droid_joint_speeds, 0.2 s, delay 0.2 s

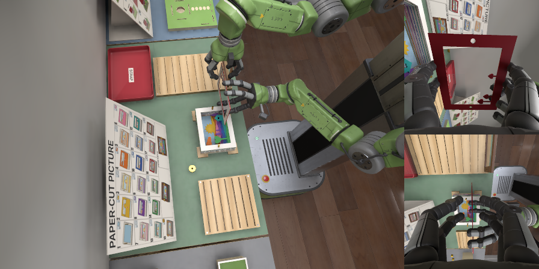R joints -11 -26 86 55 116 153 -54, 457 -123 229, 0 1 -100, -100 -1 0, 29, tips 19 -23 147, 18 23 147, -18 23 147, -18 -23 146. L joints -64 -13 9 83 62 77 81, 457 -54 166, 100 1 2, -2 0 100, 124, tips 18 71 147, 18 -69 146, -18 -69 146, -18 70 146. Torso joints 803. Base. Camera 621 342 941, -9 -34 -94, -99 13 5

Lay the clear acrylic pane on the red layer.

[0.10, -0.05, 0.05, 0.00, 0.01, -0.01, -0.09, 0.76, 0.000, 0.000, 0.000, 0.000, 0.000, 0.000, 0.000, 0.000, 0.000, 0.000, 0.000, 0.000, 0.01, -0.02, 0.02, 0.03, 0.05, -0.02, -0.02, 0.13, 0.000, 0.000, 0.000, 0.000, 0.000, 0.000, 0.000, 0.000, 0.000, 0.000, 0.000, 0.000, 0.000, 0.000, 0.000, 0.00]
